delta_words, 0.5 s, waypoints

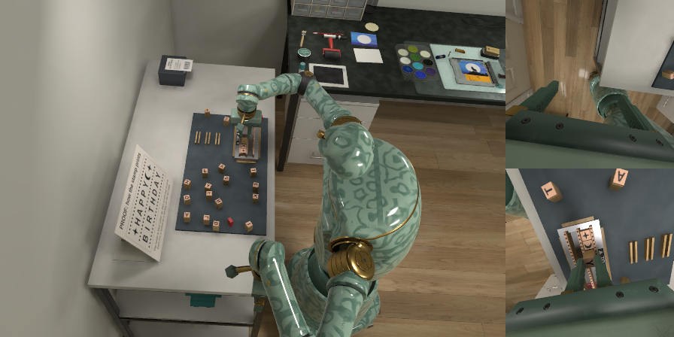R 53 1249 1077, 0 100 -1, -100 0 3, 19. L 98 1154 437, 0 100 1, 11 -1 99, 110. Base. Camera 2165, 5 80 59, 100 -7 0

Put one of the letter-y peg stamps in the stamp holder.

R down 7 tipaway 0 close 19 L right 0 B500500500
